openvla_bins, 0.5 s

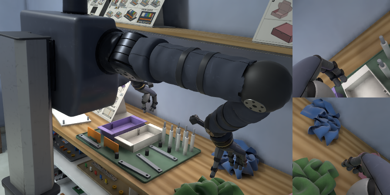R 263 244 929, -7 95 31, 78 -14 61, 96, tips 15 -12 123, 21 106 124, 4 106 125, -13 107 122, -28 104 102. L 11 61 1374, -8 94 32, -73 17 -66, 30, tips 15 -25 125, 24 -69 125, 6 -69 125, -10 -41 65, -21 -39 60. Base. Camera 653, 8 -95 -31

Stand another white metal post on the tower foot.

128 128 128 128 128 128 255 128 128 128 128 128 128 128 128 128 128 128 128 128 128 128 190 153 101 124 157 138 77 128 128 128 128 128 128 128 128 128 128 128 128 128 128 128 128 128 128
